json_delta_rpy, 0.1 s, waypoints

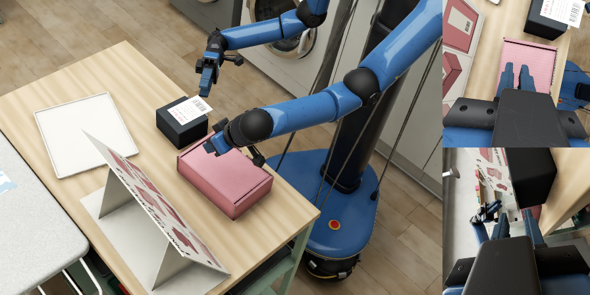R 471 -260 940, 79 61 -5, -7 0 -100, 28. L 654 -17 1028, 3 -58 -82, -100 -6 0, 13. Base. Camera 1276 626 2072, -46 -45 -76, -75 66 7

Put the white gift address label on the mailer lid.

{"right": {"position": {"x": 24.4, "y": 18.5, "z": -1.6}, "rotation": {"roll": 0.1, "pitch": 0.3, "yaw": 0.3}}, "left": {"position": {"x": 0.1, "y": 0.5, "z": 0.2}, "rotation": {"roll": -0.1, "pitch": -0.2, "yaw": 0.1}}, "base": {"forward": 0.1, "left": -0.5, "turn_left": 0.0}}
